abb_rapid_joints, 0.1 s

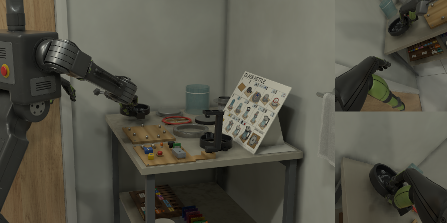R joints 60 7 -82 63 1 -42 74, 658 60 59, 41 13 -90, 87 23 43, 4, tips 15 37 124, 24 55 126, 6 57 126, -10 42 57, -22 40 52. L joints 12 33 0 121 37 -91 5, 445 289 117, -2 2 -100, -97 22 2, 96, tips 15 12 123, 21 -106 124, 4 -106 125, -13 -107 122, -28 -104 102. Torso joints 457. Base. Camera -1010 -1511 623, 76 60 -24, 62 -78 0
T_ROB_R: MoveAbsJ [59.6,6.5,-81.6,62.7,1.3,-42.1,74.4], vmax, fine, tool0;
T_ROB_R: g_MoveTo 4.2;
T_ROB_R: Set_thumb [14.6,36.6,123.6];
T_ROB_R: Set_index [24.1,54.7,125.5];
T_ROB_R: Set_middle [6.1,56.9,125.5];
T_ROB_R: Set_ring [-9.6,41.6,56.9];
T_ROB_R: Set_little [-21.6,40.3,51.8];
T_ROB_L: MoveAbsJ [11.7,33.3,0.3,120.9,37.0,-90.9,5.3], vmax, fine, tool0;
T_ROB_L: g_MoveTo 96.0;
T_ROB_L: Set_thumb [15.1,12.0,123.1];
T_ROB_L: Set_index [21.1,-105.7,124.2];
T_ROB_L: Set_middle [4.0,-106.2,125.3];
T_ROB_L: Set_ring [-12.5,-106.9,121.6];
T_ROB_L: Set_little [-28.2,-104.4,102.2];
Set_torso [456.5];
Set_base [0.0,0.0,0.0];

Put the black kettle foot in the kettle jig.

T_ROB_R: MoveAbsJ [58.1,16.2,-80.6,77.9,1.7,-47.4,73.6], vmax, fine, tool0;
T_ROB_R: g_MoveTo 0.0;
T_ROB_R: Set_thumb [18.2,58.1,114.6];
T_ROB_R: Set_index [21.5,42.1,120.5];
T_ROB_R: Set_middle [5.1,45.5,119.7];
T_ROB_R: Set_ring [-10.7,42.5,56.0];
T_ROB_R: Set_little [-21.2,40.4,51.8];
T_ROB_L: MoveAbsJ [11.7,33.3,0.3,121.0,36.9,-91.0,5.3], vmax, fine, tool0;
T_ROB_L: Set_thumb [15.0,12.0,123.1];
T_ROB_L: Set_ring [-12.6,-106.9,121.5];
Set_base [0.0,-0.1,0.0];
